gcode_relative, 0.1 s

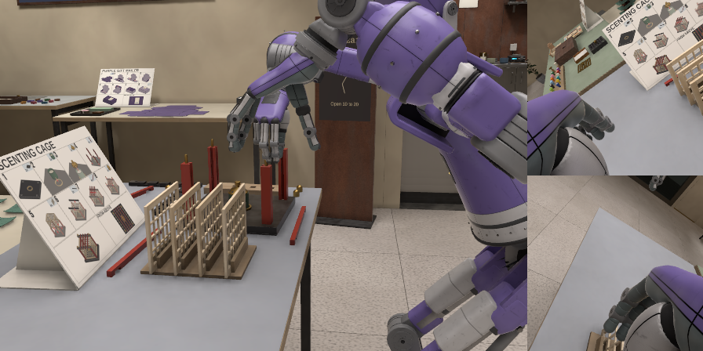R 417 122 237, 0 0 -100, 21 98 -1, 26, tips 15 27 124, 24 67 125, 7 68 125, -10 41 66. L 368 440 325, 0 0 -100, -100 0 0, 96, tips 15 12 123, 21 -106 124, 4 -106 125, -13 -107 122. Base. Camera 246 1229 481, 17 -95 -25, -99 -17 -2

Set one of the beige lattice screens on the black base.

T1 G91 G1 X9.8 Y3.3 Z2.6 A0.0 B0.1 C-4.0 S21.2
T1 M100 (thumb) 0.1 -3.9 1.8
T1 M100 (index) 0.0 2.4 0.7
T1 M100 (middle) 0.0 1.5 0.7
T1 M100 (ring) 0.0 0.0 3.0
